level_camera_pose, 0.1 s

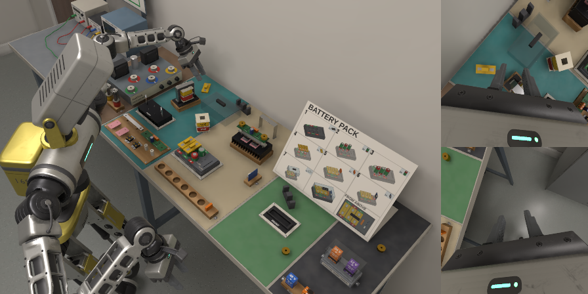R -101 1032 523, 42 90 -9, -21 0 -98, 40. L -79 1047 1458, 47 87 -16, -32 0 -95, 34. Base. Camera 1186, 0 71 70, 100 -1 0
R475758381542590491479500402040 L480762614547587484468500405034 B500500500

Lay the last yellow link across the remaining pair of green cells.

L481769626549586487475500403034
